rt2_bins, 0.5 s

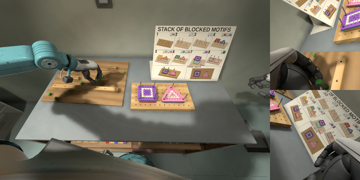R 556 -452 121, 8 9 -99, 71 69 12, 9, tips 18 30 107, 18 64 107, 7 43 74. L 450 297 112, 0 0 -100, -88 48 0, 8, tips 15 -36 124, 23 -60 125, 6 -58 125. Base. Head 14 55. Camera 159 18 520, 56 14 -82, 24 -97 0

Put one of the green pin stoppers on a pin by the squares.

0 128 128 128 128 128 128 230 128 128 128 128 128 128 128 128 128 122 34 138 128 128 58 255 128 128 128 128 128 128 128 128 128 128 128 128 128 128
